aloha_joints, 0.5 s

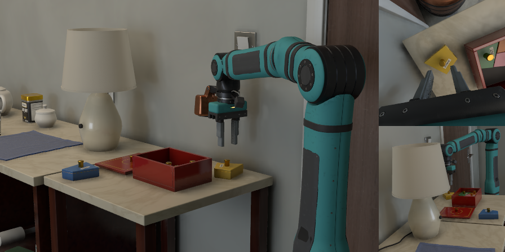R joints 8 -8 107 0 81 -13, 571 -75 107, 0 0 -100, -9 100 0, 38. Camera -1001 884 540, 87 -46 -21, -47 -88 0
[0.144, -0.134, 1.866, -0.003, 1.408, -0.232, 0.35]

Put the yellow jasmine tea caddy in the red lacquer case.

[0.142, -0.130, 1.903, -0.003, 1.367, -0.230, 0.35]
